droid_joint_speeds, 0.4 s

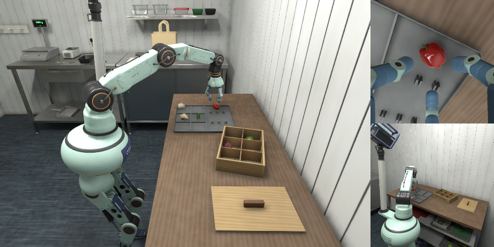R joints -33 57 46 -4 67 40, 582 380 82, 7 3 -100, 99 -9 7, 52, tips 0 -34 147, 30 17 147, -30 17 146. Torso joints 302. Base. Camera 405 -1005 673, -1 87 -49, 100 1 -1

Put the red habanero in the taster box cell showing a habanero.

[-0.01, 0.04, -0.03, -0.01, 0.00, 0.02, 0.63, 0.000, 0.000, 0.000, 0.000, 0.000, 0.000, 0.000, 0.000, 0.000, 0.000, 0.000, 0.000, 0.000]
